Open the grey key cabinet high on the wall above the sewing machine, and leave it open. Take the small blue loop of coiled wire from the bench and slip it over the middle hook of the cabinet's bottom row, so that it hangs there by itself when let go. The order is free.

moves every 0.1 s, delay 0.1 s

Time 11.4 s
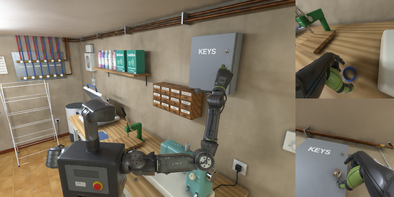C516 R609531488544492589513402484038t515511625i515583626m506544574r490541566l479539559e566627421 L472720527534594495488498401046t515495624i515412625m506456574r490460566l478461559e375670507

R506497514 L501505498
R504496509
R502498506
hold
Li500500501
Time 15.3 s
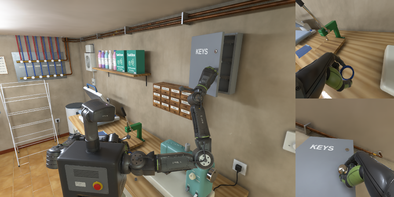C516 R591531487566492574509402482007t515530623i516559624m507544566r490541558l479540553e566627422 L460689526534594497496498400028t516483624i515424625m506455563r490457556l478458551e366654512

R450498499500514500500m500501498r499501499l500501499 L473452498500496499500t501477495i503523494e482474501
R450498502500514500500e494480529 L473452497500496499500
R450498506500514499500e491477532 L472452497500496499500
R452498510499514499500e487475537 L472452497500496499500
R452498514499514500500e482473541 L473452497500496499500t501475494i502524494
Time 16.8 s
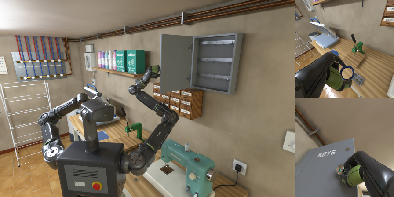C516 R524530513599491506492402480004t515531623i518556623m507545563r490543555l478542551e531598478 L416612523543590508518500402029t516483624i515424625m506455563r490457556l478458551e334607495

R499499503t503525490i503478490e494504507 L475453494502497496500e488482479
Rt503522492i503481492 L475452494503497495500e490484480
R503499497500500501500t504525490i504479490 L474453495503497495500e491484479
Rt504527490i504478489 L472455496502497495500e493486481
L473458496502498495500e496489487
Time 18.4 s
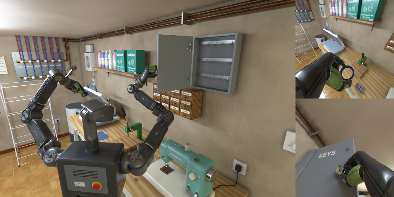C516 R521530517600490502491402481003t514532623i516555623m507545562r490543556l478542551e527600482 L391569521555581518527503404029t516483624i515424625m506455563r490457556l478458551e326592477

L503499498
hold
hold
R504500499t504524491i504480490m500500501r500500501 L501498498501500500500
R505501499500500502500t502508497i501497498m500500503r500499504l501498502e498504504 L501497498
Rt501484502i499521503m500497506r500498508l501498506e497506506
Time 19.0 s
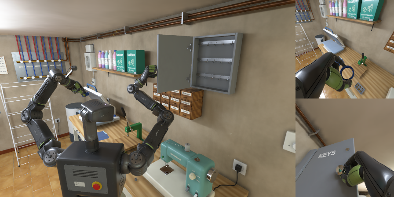C516 R521530516599490502491402481003t514532623i516555623m507545563r490543556l478542551e527600482 L391569521556581519527504404029t516483624i515424625m506455563r490457556l478458551e326592477

Rt501474501i498532502m499500507r500498506l501498508
Rt502472501i499535501m500500505e496505505
Rt501481500i499521499m500501506r500500503
R499499498t500493500i500506500e496504505
R495498497t500499500i500498500r500500502e494505507 Lt500477495
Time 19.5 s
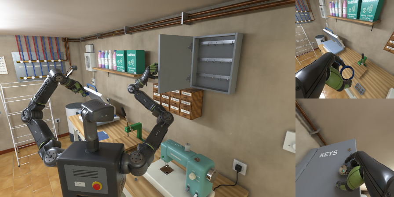C516 R523531517600492502493402481047t515505624i515590625m507544571r490540563l479539559e527603484 L392569521555581519527504404029t516483624i515424625m506455563r490457556l478458551e326592477

R486500497t500502500r500500502e488506510
R477502498e482506513
R467504500501500496500e479509515
R460507501500499491500e483513514
R455512502500498484500e492514509
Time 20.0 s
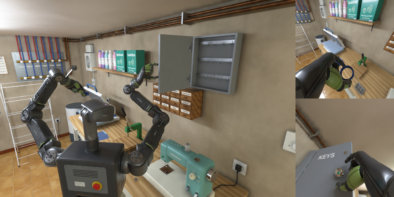C516 R513532517599490503490402481046t515505624i515588625m507544574r490540566l479540559e519606490 L391569521555581519527504404029t515483624i515424625m506455563r490457556l478458551e326591477

R453515502500497479500
R455517502500496477500
R458517501500496476500
R460520502500496475500e513510497
R464521502500496474500e516506494
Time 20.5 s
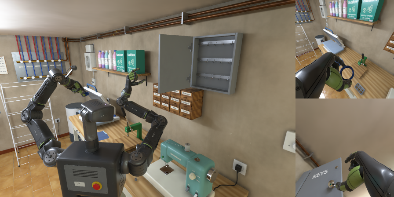C516 R487539519588454509456413480046t515505624i515588625m507544574r490540566l479540559e519614493 L391569521556581519527504404029t514483624i515424625m506455563r490457556l478458551e326592477

R469521502500496474500
R473522501500496475500 L503498498
R477523500500496475500 L510496497t502478495
R481524500500496475500e523500485 L520493496
R485525499500496475500 L531490495
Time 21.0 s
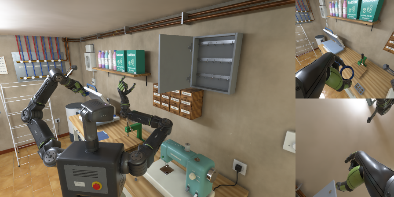C516 R467550521555418515422443475046t515505624i515588625m507544574r490540566l479540559e529618488 L393569520556581519527504404029t515483624i515424625m506455563r490457556l478458551e327591477

R487526498500496475500 L538488494
R489527497499496475500 L541488493t502476495
R489527497499496474500 L542488494
R488527496499496474500e518491479 L541487494e531480501
R486526496498496475500e514488481 L539487494e531480499
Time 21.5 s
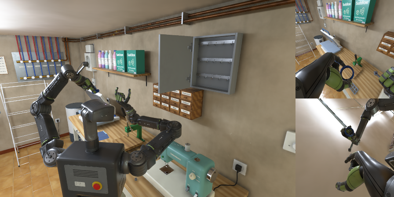C516 R458565521510402519406484469046t515505624i515588625m507544574r490540566l479540559e542617478 L412563518555581519527504404029t515483624i515424625m506455563r490457556l478458551e341581480

R483524496498497476500e509487484 L537487493e531483499
R482522497498498478500 L534489494e530486499
R484516498498498483500 L525492496
R487509498498499488500 L516494497
R492504499499499493500 L507496498
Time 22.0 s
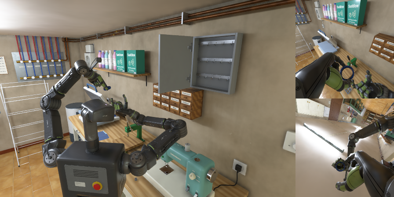C516 R448578520469408522409521463046t515505624i515588625m507544574r490540566l479540559e546611470 L432557516555581519527504404029t515483624i515424625m506455563r490457556l478458551e357572479

hold
R498499499500500500500
hold
R499499498
hold
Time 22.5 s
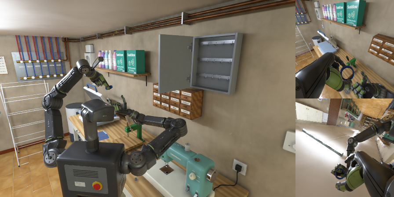C516 R446579520464410523411526463046t515505624i515588625m507544574r490540566l479540559e546609470 L434556516555581519527504404029t515483624i515424625m506455563r490457556l478458551e359572479

hold
L498500499
R500499498 L497500499
hold
R500499499
hold
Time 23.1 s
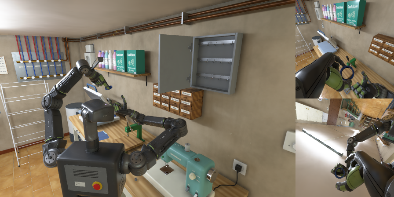C516 R446579519464410523411526463046t515505624i515588625m507544574r490540566l479540559e546609469 L433557516555581519527504404029t515483624i515424625m506455563r490457556l478458551e358572479

hold
R493490496
R487480493
R481471490
R479468490
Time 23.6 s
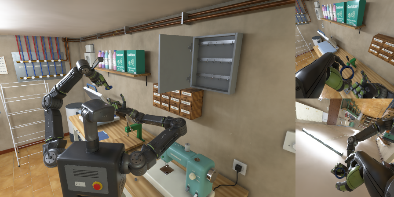C516 R444575519464410523411526463046t515505624i515588625m507544574r490540566l479540559e545608470 L434557516555581519527504404029t515483624i515424625m506455563r490457556l478458551e358572479

R483470492
R489474494e492485499
R493479495
R496483496
R498490497
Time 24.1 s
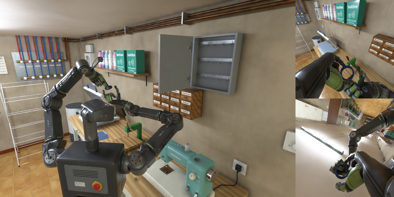C516 R436561515464410523411526463046t515505624i515588625m507544574r490540566l479540559e540600471 L433557516555581519527504404029t515483624i515424625m506455563r490457556l478458551e358572479

hold
hold
hold
R498502500t500505500i500494500
R496505500
Ri500494500
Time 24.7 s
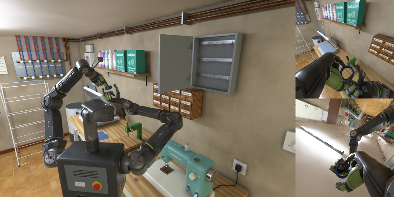C516 R436559515464410523411526463043t515507624i515585625m507544574r490540566l479540559e539599471 L433557516555581519527504404029t515483624i515424625m506455563r490457556l478458551e358572479

Rt500504500i500495500
Rt500504500i500495500
Rt500504500i500495500
Rt500503500i500495500
Rt500504500i500495500
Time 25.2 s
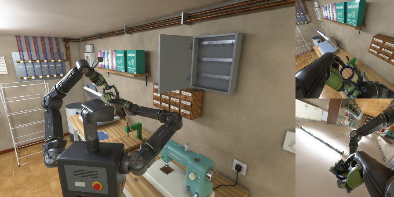C516 R435560515464410523411526463033t515513624i515578625m507544574r490540566l479540559e539600471 L433557516555581519527504404029t515483624i515424625m506455563r490457556l478458551e358572479

Rt500504500i500501500
Ri500496500
Rt501512498i501487498m500500498r500500497l500500498
Rt501520496i502478495m500500497
Rt502522496i503477495m500500497r500500497l500500497
Rt501524495i503476494m500500497r500500497
Rm500500497r500500497l501501498
Rm500500497r500500497l501501498
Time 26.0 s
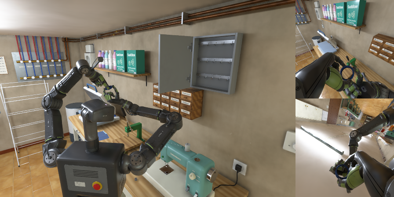C516 R435560515464410523411526463029t515516624i515574625m507544571r490540563l479540556e539600471 L433557516555581519527504404029t515483624i515424625m506455563r490457556l478458551e358572479

Rm500500497r500500497l500501498 Lt501482497i502517497
Lt501494499i501506499
Rm500500497r500501497l500500498 Lt500501500i500499500
Lt500503500i500497500
Rm500500497l500501498 Lt500505500i500495500
Lt500512500i500487500m500501505r500502504l500501504
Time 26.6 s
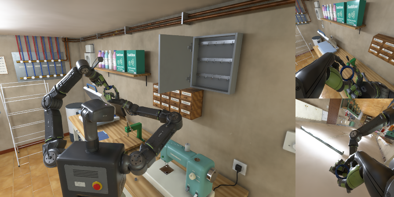C516 R435560516464410523411526463028t515516624i515574625m507544565r490541557l479541552e539600471 L433557516555581519527504404033t515486624i515421625m506455563r490457556l478458551e358572479

Rm500501498r499501499 Lt500510500i500490500m500502507r500501504l500501503
Lt500506500i500494500m500501508r500502507l501502506
Lm500500506l500500503
Rt502524495r500501499l500500499 Lm500500505r500500504l500500503
Lt500499500r500500502l500500502
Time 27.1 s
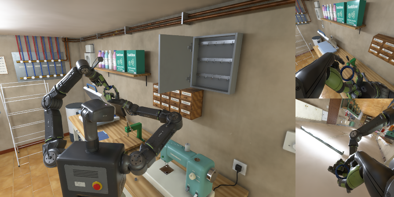C516 R435560516464410523411526463029t515516624i515574625m507545563r490542556l478542552e539600471 L433557516555581519527504404047t515496624i515411625m506456572r490460563l478460556e358572479

Lr500500502
R501500498 L499497498
R507506495500499502500 L497490497r500500502l501500501
R516510491499498506500 L494482496r500500501
R528503482498496511500 L487477497
R537492475498494514500e521516485 L480477497l500501501
